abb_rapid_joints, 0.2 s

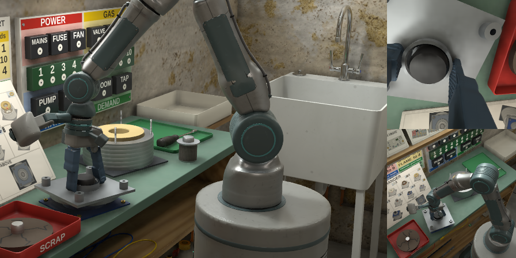R joints -22 18 124 9 33 37, 439 189 57, 5 11 -99, 37 92 12, 72. Torso joints 75. Base. Camera -357 1470 632, 34 -90 -27, -93 -36 4
MoveAbsJ [-22.1,18.0,123.9,9.0,33.3,36.6], vmax, fine, tool0;
g_MoveTo 72.4;
Set_torso [75.0];
Set_base [0.0,0.0,0.0];

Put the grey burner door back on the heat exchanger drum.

MoveAbsJ [-22.1,14.6,122.4,7.9,38.0,38.0], vmax, fine, tool0;
g_MoveTo 59.6;
Set_base [0.1,0.0,0.0];
